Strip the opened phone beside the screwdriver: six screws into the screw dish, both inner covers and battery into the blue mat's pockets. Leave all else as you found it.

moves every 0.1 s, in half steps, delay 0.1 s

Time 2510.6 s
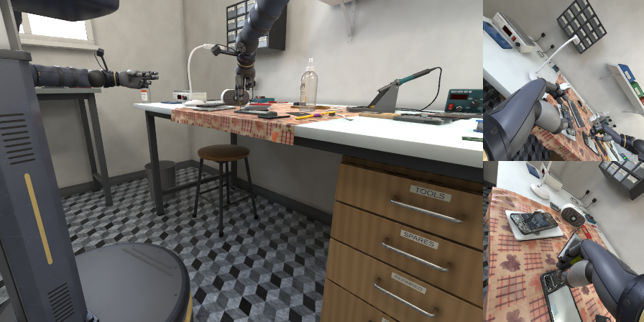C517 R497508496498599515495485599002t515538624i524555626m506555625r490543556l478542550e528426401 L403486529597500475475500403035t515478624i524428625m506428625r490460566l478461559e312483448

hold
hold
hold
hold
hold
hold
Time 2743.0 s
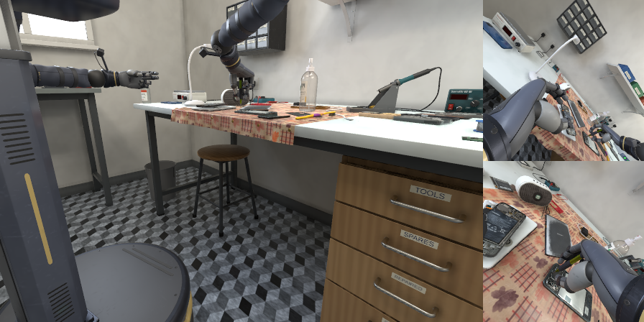C517 R497508497508599513560485578022t515528624i524566625m506566625r490540566l479539559e523441404 L403486529597500475475500403035t515478624i524428625m506428625r490460566l478461559e312483448

R498510503498576499500e453542570
R498510503498576499500e448540569
R498510503497576501500e443538566
R498510503497570501500e444530557
R499510502498556499500e455522545
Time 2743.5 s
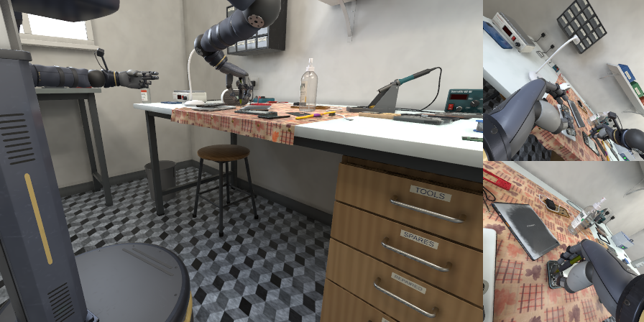C517 R497508498514599505597485520022t515528624i524566625m506566625r490540566l479539559e511451422 L403486529597500475475500403035t515478624i524428625m506428625r490460566l478461559e312483448

R500510500498536499500
hold
R501510498499504502500
hold
hold
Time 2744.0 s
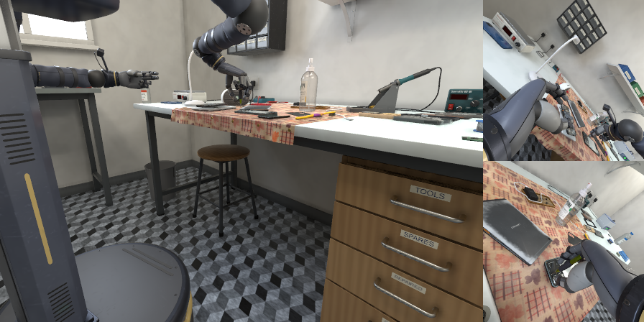C517 R497508498515599501599485498022t515528624i524566625m506566625r490540566l479539559e504454428 L403486529597500475475500403035t515478624i524428625m506428625r490460566l478461559e312483448

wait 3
Rt500503501i500495500m500495500
hold
Rt500504500i500494500m500495500
Rt500506500i500494500m500495500
Ri500495500m500495500
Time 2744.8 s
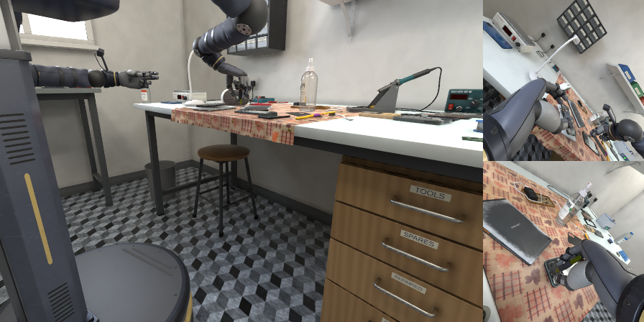C517 R497508498515599501599485498014t515532625i524560626m506560625r490540566l479539559e504454428 L403486529597500475475500403035t515478624i524428625m506428625r490460566l478461559e312483448

Rt500505500i500499500
Rt501502499i499497499m500499499
Rt501507497i499494498m500497498r500500499l500500499
Rt502513495i498491497m500494497r500500497l500500497
Rt502516494i498490496m500493496
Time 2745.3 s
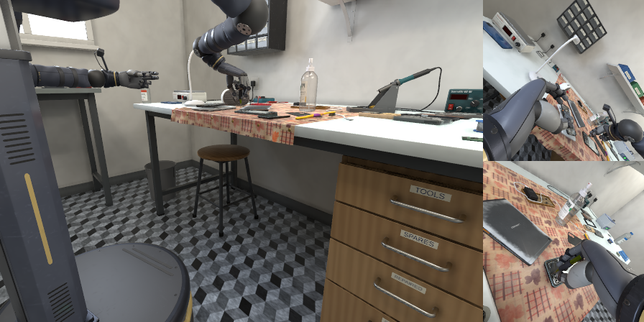C517 R497508498515599501599485498005t515537624i524558626m506557625r490540565l479539559e504454428 L403486529597500475475500403035t515478624i524428625m506428625r490460566l478461559e312483448

Ri498490496r500500497
R501514498t502516494i498489496m499493497r500500497l501501498
R501516498500498500500l501501498
R501514498500494500500r500500497l501501498
R502514497497490501500m500496498r500501497l500500498
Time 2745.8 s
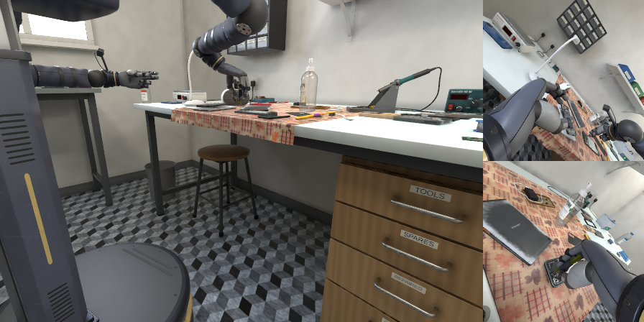C517 R497508498515599502599485499002t515538623i524557626m505553624r490540561l479540555e504454428 L403486529597500475475500403035t515478624i524428625m506428625r490460566l478461559e312483448

R504514498497488501500
R502514497499484502500r500501498l500500498
R502514497499482502500
R502514497499478502500
R502514497499474502500i497488496m500497499r500501499l500501499
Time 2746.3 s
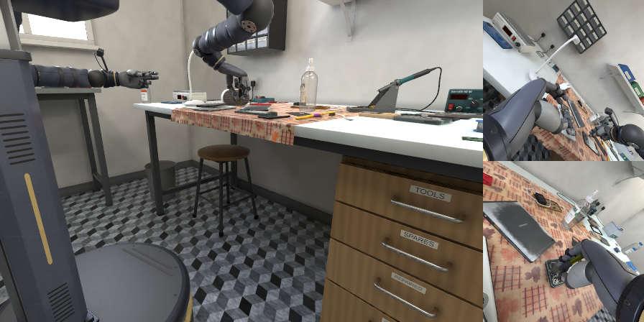C517 R497508497515599504598485514002t515538623i524557626m505553623r490541557l479541552e507453425 L403486529597500475475500403035t515478624i524428625m506428625r490460566l478461559e312483448

R502514497497472501500
R503514495497472501500
R503516495499470502500r499501499e522486474
R503516495499470502500
R503514495497470501500
